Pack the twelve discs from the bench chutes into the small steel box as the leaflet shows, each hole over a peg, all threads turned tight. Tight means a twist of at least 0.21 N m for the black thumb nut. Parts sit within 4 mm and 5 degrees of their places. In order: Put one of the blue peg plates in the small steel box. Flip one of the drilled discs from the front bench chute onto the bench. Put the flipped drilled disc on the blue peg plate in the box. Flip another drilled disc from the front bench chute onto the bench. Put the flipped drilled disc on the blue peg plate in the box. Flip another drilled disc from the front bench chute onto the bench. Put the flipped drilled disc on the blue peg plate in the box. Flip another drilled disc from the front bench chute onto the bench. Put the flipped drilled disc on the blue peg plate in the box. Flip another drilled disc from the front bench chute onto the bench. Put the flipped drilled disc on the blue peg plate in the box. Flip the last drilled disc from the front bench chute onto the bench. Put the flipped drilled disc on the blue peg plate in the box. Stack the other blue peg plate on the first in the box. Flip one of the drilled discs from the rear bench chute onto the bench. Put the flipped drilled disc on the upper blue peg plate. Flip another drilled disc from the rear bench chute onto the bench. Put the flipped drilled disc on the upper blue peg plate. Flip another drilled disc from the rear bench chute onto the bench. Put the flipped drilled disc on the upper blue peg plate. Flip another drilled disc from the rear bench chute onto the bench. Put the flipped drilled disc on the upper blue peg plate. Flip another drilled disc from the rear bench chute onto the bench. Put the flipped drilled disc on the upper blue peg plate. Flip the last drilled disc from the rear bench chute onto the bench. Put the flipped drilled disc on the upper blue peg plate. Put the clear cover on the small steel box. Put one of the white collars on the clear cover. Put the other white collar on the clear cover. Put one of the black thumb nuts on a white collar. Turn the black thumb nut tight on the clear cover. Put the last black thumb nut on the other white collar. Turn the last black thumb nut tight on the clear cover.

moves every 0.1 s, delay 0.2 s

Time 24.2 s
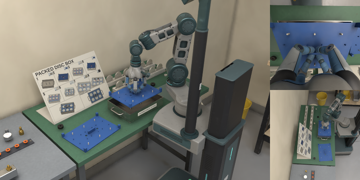C531 R500733627500600499400500504010t500486656i514500657m500515656r485500656e565636630

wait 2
R500500500
R500501499501501500500
R500502499
R500503499
R500505500
R501505500
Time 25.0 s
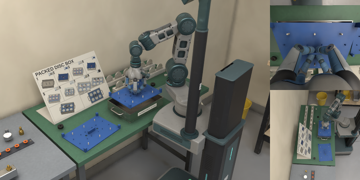C531 R500734626500600500400500505010t500486656i514500657m500515656r485500656e564636630

R501505500
R500505500
R500505500
R500505500
R500505500500500501500
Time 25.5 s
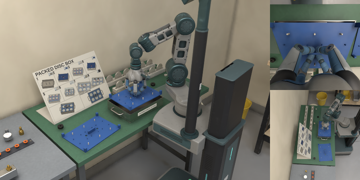C531 R500737626500600500400500505010t500486656i514500657m500515656r485500656e563636630

R500505500t500516491i473500482m499473482
R500505500
R500505500
R500505500
R500505500
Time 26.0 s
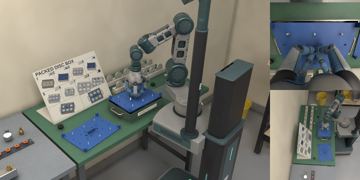C531 R500740626500600500400500505010t500485656i514500657m500515656r485500656e561636630

R500505500
R500505500e496500504
R500505500
R501505500
R500505500
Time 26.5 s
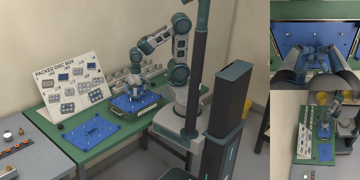C531 R500744626500600500400500505010t500485656i514500657m500515656r485500656e559636631

R500505500
R501504500
R500505500
R499505500
R500505500
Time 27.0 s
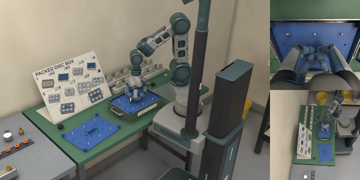C531 R500747626499600500400499505010t500485656i514500657m500515656r485500656e557636631

R501505500
R500505500
R500505500
R500505500
R500505500
